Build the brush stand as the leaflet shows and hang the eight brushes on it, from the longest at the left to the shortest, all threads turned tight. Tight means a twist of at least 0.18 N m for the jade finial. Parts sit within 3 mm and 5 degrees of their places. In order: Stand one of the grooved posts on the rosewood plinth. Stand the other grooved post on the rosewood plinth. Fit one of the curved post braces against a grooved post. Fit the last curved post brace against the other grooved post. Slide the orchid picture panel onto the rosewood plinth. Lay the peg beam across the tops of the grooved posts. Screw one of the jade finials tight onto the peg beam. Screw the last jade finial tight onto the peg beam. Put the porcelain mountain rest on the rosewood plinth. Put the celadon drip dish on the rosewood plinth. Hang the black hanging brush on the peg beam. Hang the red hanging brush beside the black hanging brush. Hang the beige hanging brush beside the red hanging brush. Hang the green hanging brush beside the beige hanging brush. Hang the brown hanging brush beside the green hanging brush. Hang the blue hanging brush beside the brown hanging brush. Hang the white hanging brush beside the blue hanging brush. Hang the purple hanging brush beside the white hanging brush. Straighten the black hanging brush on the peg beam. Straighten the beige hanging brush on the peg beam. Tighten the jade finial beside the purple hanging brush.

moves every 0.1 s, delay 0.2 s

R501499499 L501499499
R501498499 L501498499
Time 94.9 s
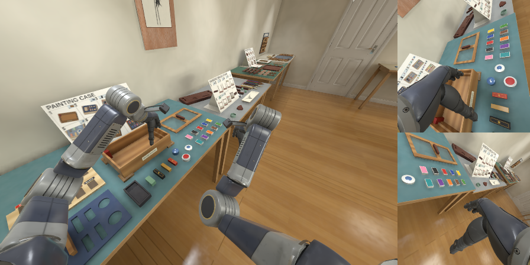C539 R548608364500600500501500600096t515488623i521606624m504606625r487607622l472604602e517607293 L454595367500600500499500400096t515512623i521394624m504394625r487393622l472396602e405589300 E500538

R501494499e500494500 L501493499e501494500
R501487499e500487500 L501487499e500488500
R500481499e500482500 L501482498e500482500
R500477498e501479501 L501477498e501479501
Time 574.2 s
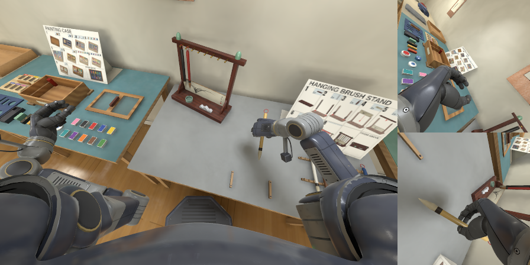C558 R575636334547580538413533538011t514534625i524560626m506560625r490542558l478541553e614605243 L382592337547503588588501453022t515472625i524435625m506435626r490460566l478461560e443635259 E500557

R455490526513500493500
R457490527513499494500
R457490528513498496500
R458490528513498497500e477500538
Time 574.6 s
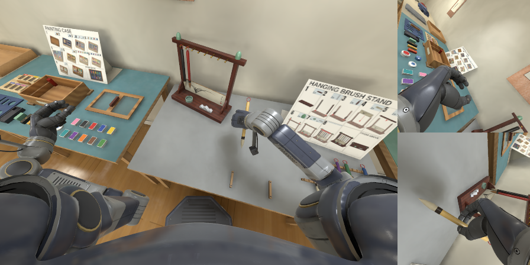C558 R555632347555566551417535544011t514534625i524560626m506560625r490542558l478541553e608609264 L382593337547504588588501453022t515472625i524435625m506435626r490460566l478461560e443635259 E500557

R458490529514497497500e476498535
R459491530514497497500e474498532
R461491531514497498500e473497529
R462491533514497499500i499496498m500497499
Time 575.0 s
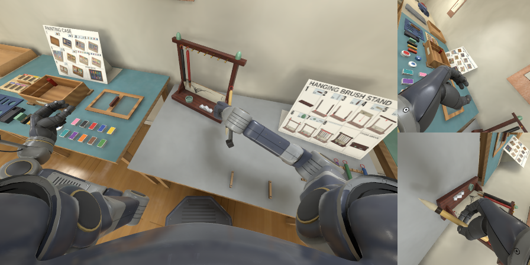C558 R536627360556552564418531548011t514534625i524560626m506560625r490542558l478541553e597609282 L382593337547503588588501453022t515472625i524435625m506435626r490460566l478461560e443635259 E500557

R464492536513496500500
R467493538513496501500
R469492540514496501500
R469493540514495501500
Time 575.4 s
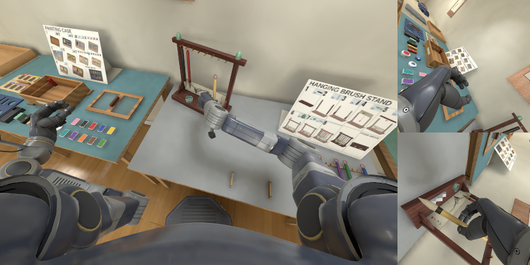C558 R519623376554538576416522549011t514534625i523559625m506560625r490542558l478541553e585608294 L382593337547503588588501453022t515472625i524435625m506435626r490460566l478461560e444635259 E500557

R469493540513495501500e473489519
R469492541513496501500e471488518
R469492541513496502500e467489516
R471493540513495502500e465489513
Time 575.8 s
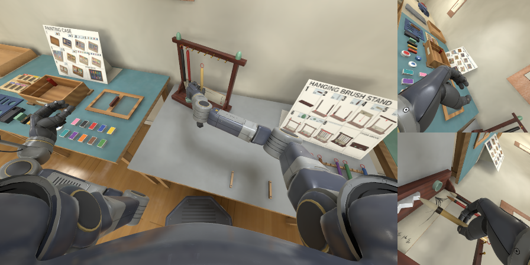C558 R502619396548520586412510547011t514534625i523559625m506560625r490542558l478541553e569603304 L382593337547503588588501453022t515472625i524435625m506435626r490460566l478461560e444635259 E500557

R478494537511496501500e467488511
R486495533509497500500
R496496528506498500500
R504497524504499501500
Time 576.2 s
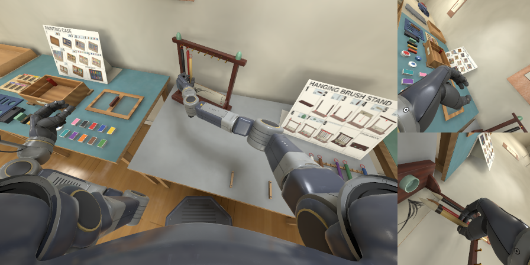C558 R491616411543508590410502543011t514534625i523559625m506560625r490542558l478541553e558600308 L382593337547503588588501453022t515472625i524435625m506435626r490460566l478461560e444634259 E500557

R510498518
R510498512
R508499506
hold
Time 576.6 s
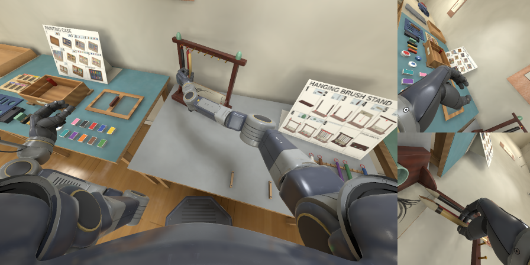C558 R492615420541504591409499541011t514534625i523559625m506560625r490542558l478541553e551596310 L382593337547503588588501453022t515472625i524435625m506435626r490460566l478461560e444635259 E500557

hold
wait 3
R502499499
R503498499
hold
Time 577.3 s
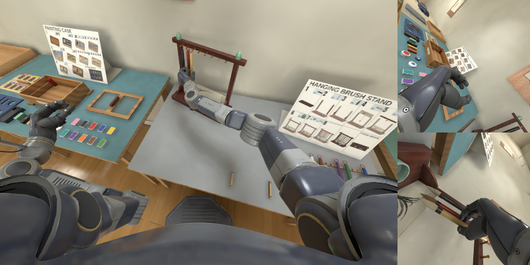C558 R493615421541504591409499542011t514534625i523559625m506560625r490542558l478541553e551595311 L382593337547503588588501453022t515472625i524435625m506435626r490460566l478461560e444635259 E500557

hold
hold
R501500498502500499500
R500501497503499499500
R500501497504499499500
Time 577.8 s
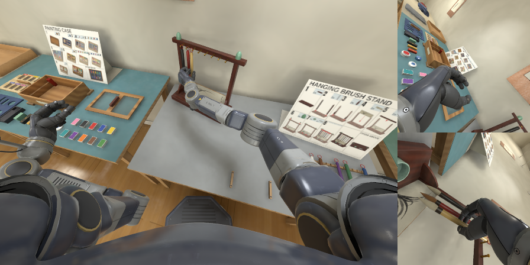C558 R493615421541504591409499542011t514534625i523559625m506560625r490542558l478541553e551595311 L382593337547503588588501453022t515472625i524435625m506435626r490460566l478461560e444635259 E500557

R501501498504500499500
hold
R501499498501500500500
hold
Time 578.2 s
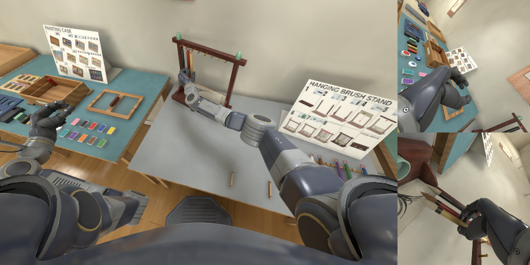C558 R493616421541498591409498541011t514534625i523559625m506560625r490542558l478541553e550596310 L382593337547503588588501453022t515472625i524435625m506435626r490460566l478461560e444635259 E500557

hold
R503499501
R504499503500501500500
R505498504
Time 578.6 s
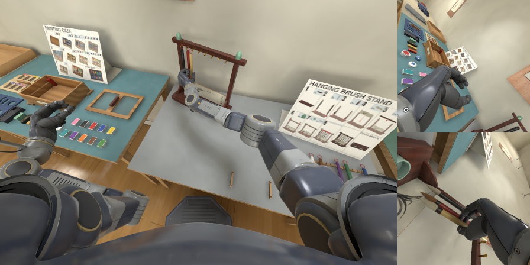C558 R493616421541497591409498541011t514534625i523559625m506560625r490542558l478541553e551596310 L382593337547503588588501453022t515472625i524435625m506435626r490460566l478461560e444635259 E500557

R505498505500501501500
R506499507
R505499506500500500500
R505500504
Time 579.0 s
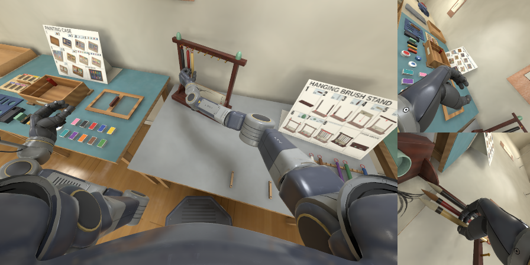C558 R495616423542498591409498542011t514534625i523559625m506560625r490542558l478541553e550595311 L382593337547503588588501453022t515472625i524435625m506435626r490460566l478461560e444635259 E500557

R504501502
R502502500
R501503499
hold
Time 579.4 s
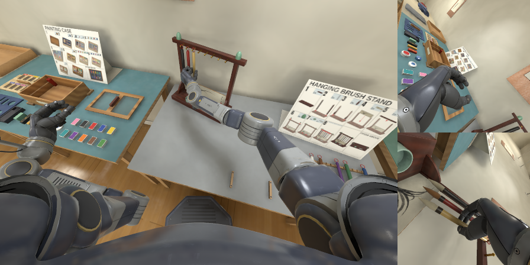C558 R496616425542498591409498542011t514534625i523559625m506560625r490542558l478541553e548594311 L382593337547503588588501453022t515472625i524435625m506435626r490460566l478461560e444635259 E500557

hold
Rt501508498i500497500
hold
hold
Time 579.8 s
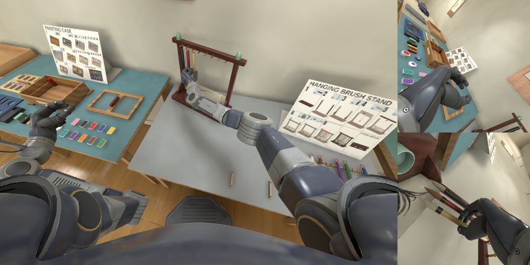C558 R496617426542498591409498542011t514534625i523559625m506560625r490542558l478541553e548594311 L382593337547503588588501453022t515472625i524435625m506435626r490460566l478461560e444635259 E500557

hold
hold
hold
hold
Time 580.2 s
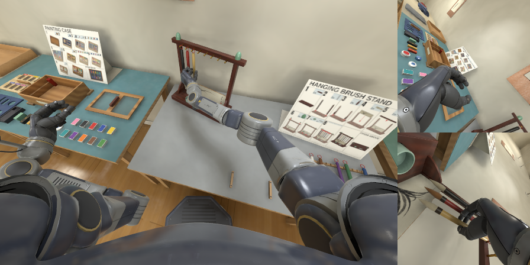C558 R496617426542498591409498542011t514534625i524560626m506560626r490542558l478541553e548594311 L382593337547503588588501453022t515472625i524435625m506435626r490460566l478461560e444635259 E500557

hold
hold
hold
hold
